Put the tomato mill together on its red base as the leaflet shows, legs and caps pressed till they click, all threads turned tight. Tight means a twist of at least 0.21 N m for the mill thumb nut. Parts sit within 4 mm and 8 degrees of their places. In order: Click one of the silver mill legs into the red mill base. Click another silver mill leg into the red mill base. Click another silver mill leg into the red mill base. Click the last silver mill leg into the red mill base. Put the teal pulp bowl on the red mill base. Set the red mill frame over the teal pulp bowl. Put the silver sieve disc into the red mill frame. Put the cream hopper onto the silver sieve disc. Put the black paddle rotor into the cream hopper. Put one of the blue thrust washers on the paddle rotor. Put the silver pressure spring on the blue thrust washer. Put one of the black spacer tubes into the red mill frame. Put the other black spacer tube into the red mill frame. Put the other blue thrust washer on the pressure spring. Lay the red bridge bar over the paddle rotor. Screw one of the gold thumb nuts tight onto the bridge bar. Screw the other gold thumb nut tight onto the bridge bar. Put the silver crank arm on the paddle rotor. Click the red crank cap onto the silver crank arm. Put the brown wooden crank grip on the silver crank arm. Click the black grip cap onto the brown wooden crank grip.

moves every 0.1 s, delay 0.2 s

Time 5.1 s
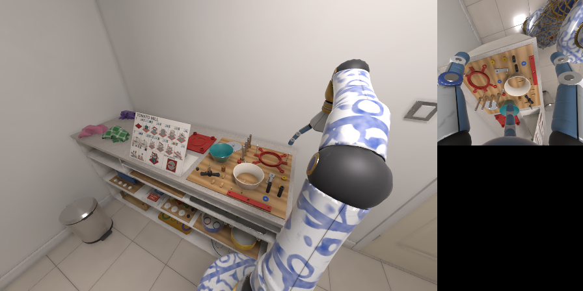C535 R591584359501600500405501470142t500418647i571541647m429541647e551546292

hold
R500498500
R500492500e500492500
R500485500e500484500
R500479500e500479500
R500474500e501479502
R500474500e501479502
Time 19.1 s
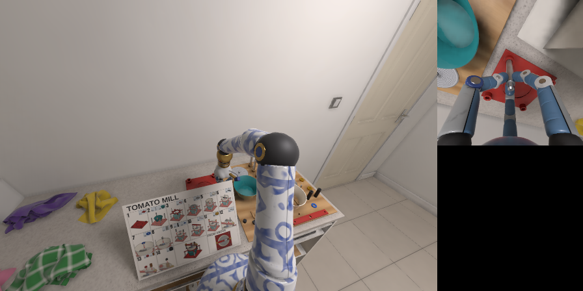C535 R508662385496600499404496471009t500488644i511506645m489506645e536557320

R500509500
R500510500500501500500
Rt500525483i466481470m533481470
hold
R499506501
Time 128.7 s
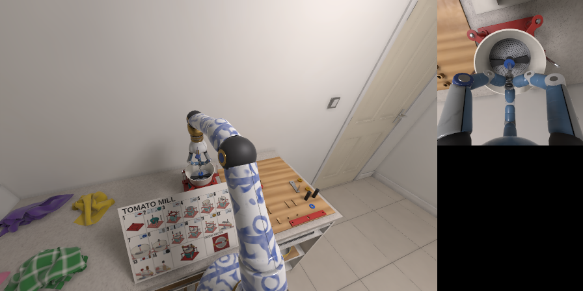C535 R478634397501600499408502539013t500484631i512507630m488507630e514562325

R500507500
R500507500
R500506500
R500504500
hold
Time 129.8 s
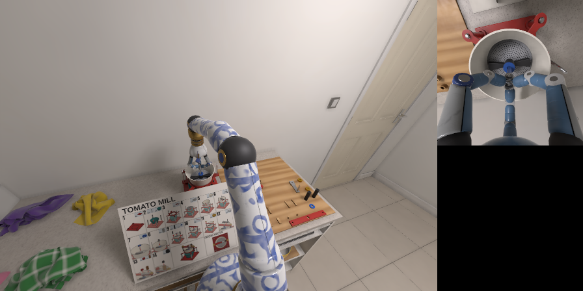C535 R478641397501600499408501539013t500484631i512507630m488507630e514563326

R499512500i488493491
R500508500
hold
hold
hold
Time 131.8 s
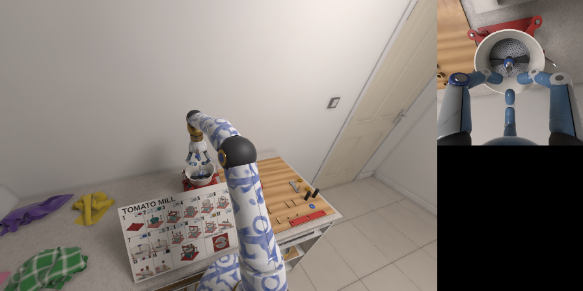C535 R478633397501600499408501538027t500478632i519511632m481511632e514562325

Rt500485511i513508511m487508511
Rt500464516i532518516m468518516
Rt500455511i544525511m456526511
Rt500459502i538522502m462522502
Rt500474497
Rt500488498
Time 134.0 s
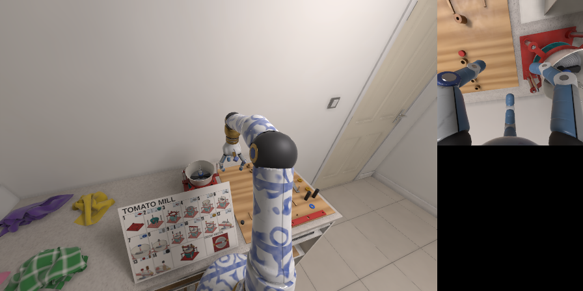C535 R524635394501600500407501538075t500448647i537521647m463521647e534553315

R544509497501500499500t500512500i489494500m511494500
R544509497t500512500i490494500m510494500
R544509497t500512500i495497500m505497500
R545509497t500513500i496498500m504498500
R545510497500500500500t500504499i498499499m502499499
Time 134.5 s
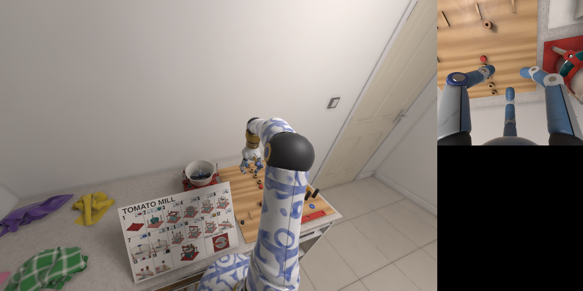C535 R547639392501600500407501538042t500465647i523513647m477513647e541553314

R544509497t500508497i487493495m513493495
R544509497t500503500i499499500m501499500
R544509497i502501501m498501501
R545510497501500500500t500502501
R545510498t500508497i490495496m510495496
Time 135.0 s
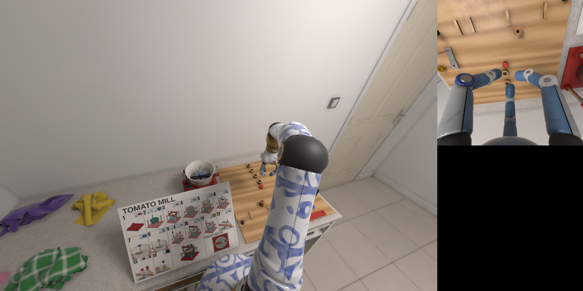C535 R571645390501600500407501538028t500475646i518510646m482510646e550556315

R544510497501500499500t500501500i501501500m499501500
R544511497t500499501
R544511497i506503502m494503502
R544511497
R544512497501500500500
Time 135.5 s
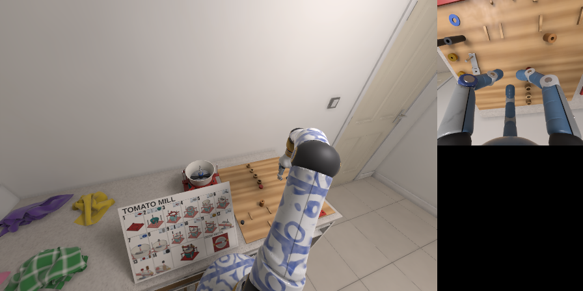C535 R595650389501600501407501537029t500477646i519511646m481511646e561562318

R544512497
R544513497
R544513497
R544513498
R544513498
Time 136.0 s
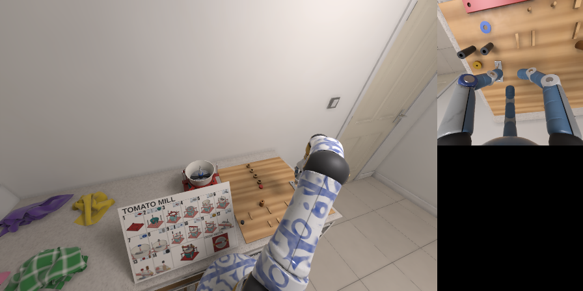C535 R618657387501600501407500537030t500477647i520512646m480512646e573573321

R544513497501501499500
R541512497
R536511497
R525508498
R511504499
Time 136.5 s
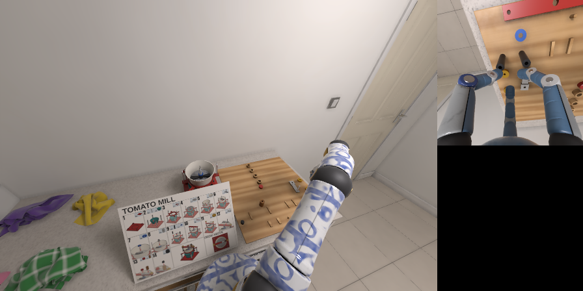C535 R640664385501600501407500538030t500477647i520512646m480512646e585591324

hold
hold
hold
R498508499500500501500
R496516498
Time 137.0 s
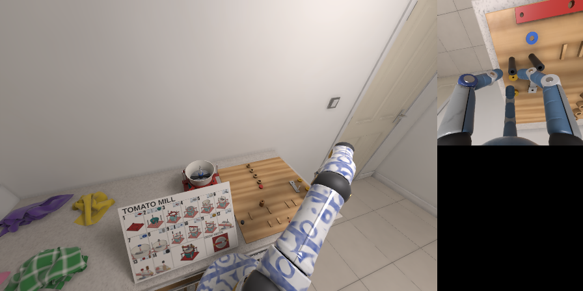C535 R642665385501600501407501538030t500477647i520512646m480512646e587594324

R498518498499500501500
R499513499
R500507500500500500500
hold
hold
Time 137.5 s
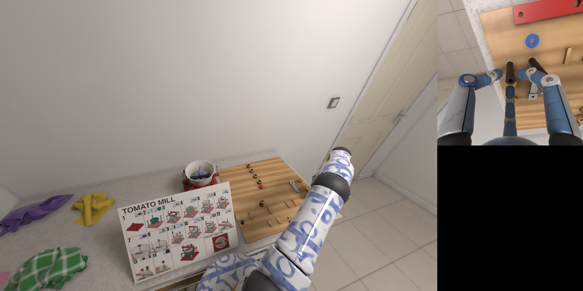C535 R641672384500600500407500537030t500477647i520512646m480512646e587595325

hold
Rt500503500i498499500m502499500
Rt500505500i496498500m504498500
Rt500505500
Rt500505500i496498500m504498500
Rt500505500i496498500m504498500
Ri496498500m504498500
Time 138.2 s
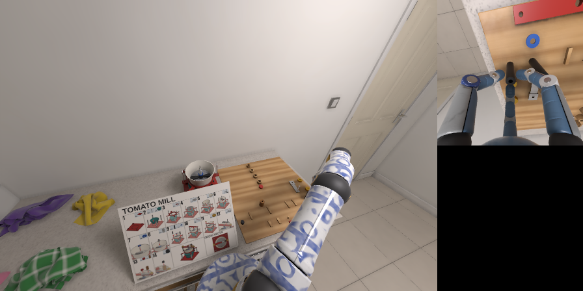C535 R642672384500600500407500538022t500482647i517510646m483510646e587595325

Rt500505498i494496497m506496497
Rt500515492i482489489m518490489
R500499500t500516491i481489488m518489488
R500494500t500513493i483490490m515492491
R499488501t500512494
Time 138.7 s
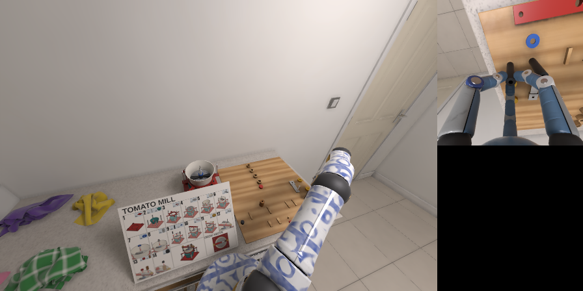C535 R642672384500600500407500538011t500487646i513508646m488507645e587595325

R495480502t500511494i484490490m514493492
R488475504500499500500
R474472508500497500500i485490491m513493493
R460472513500496500500
R450473516499495500500i484490490m514493492
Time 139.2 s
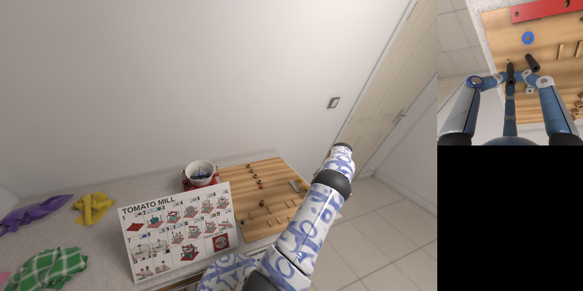C535 R638663386500600501407500537011t500487645i513508646m488506645e583588324

R446474516499494500500t500513493i482489488m516492490
R445475516500493501500t500515492i480487487m518491489
R445475516500492501500
R445476515499491501500
R444477514499491500500
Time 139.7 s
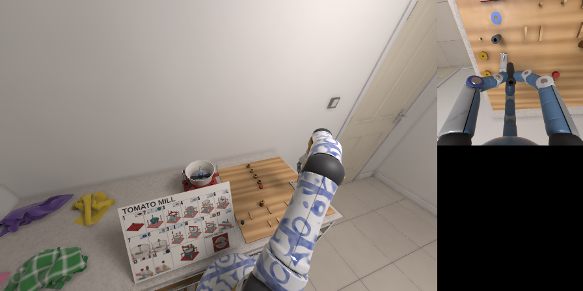C535 R611649394500600501404500527011t500487645i513508645m489506645e569572324

R443478513500491500500
R443478511500490500500
R443479510499490501500
R442480509499490501500
R442481508500489501500
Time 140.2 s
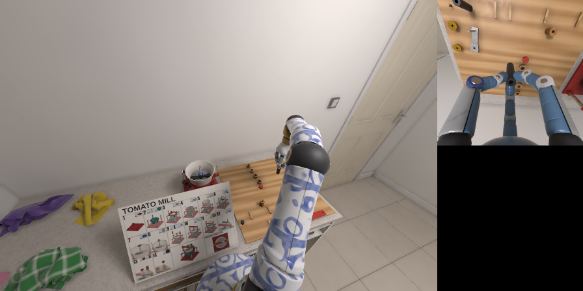C535 R581637401501600501400501510011t500487645i513508645m489506645e555564323

R441482506500489500500t500514492i481488487m517492490
R441483504500490500500
R440484502500490501500
R440485501500491501500
R440486500499491500500t500515492i480487486m518492489
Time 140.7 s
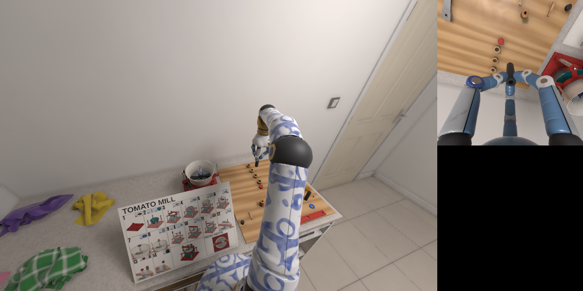C535 R550627405501600501400501491011t500488645i513508645m489506645e543560322

R439487500499491500500
R440487499500492501500
R442488497500493501500
R446489497500494500500
R457492498500496500500
